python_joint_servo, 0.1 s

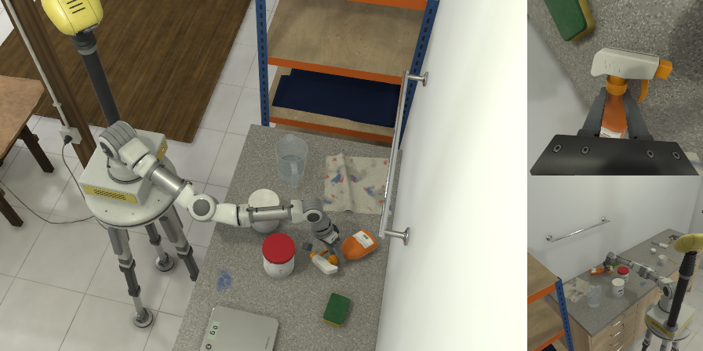R joints 28 107 114 48 48 -74 140, 781 -100 51, 42 -11 -90, -74 53 -41, 28. Torso joints 438. Camera 799 -989 1739, -17 56 -81, 97 25 -3
arm.servo_j([0.481, 1.864, 1.992, 0.837, 0.840, -1.285, 2.444])
arm.gripper.move(0.028)
torso.move(0.438)

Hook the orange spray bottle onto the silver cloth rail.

arm.servo_j([0.542, 1.861, 1.977, 0.982, 0.844, -1.304, 2.402])
arm.gripper.move(0.024)
